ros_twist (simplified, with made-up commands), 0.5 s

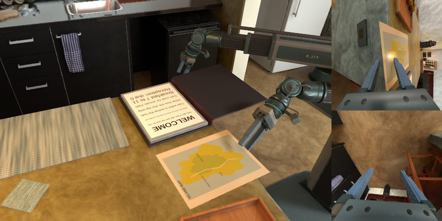R 517 -628 897, 24 -24 -94, 33 93 -15, 80. L 611 -13 990, 80 23 -55, 56 1 83, 40. Camera 1112 432 1609, -35 -71 -61, -90 43 1

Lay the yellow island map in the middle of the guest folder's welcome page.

right_twist: {linear: {x: 0.000, y: 0.000, z: 0.000}, angular: {x: 0.00, y: 0.00, z: 0.00}}
right_gripper: {position: 0.080}
left_twist: {linear: {x: 0.044, y: 0.002, z: 0.035}, angular: {x: 0.00, y: -0.17, z: 0.00}}
left_gripper: {position: 0.040}
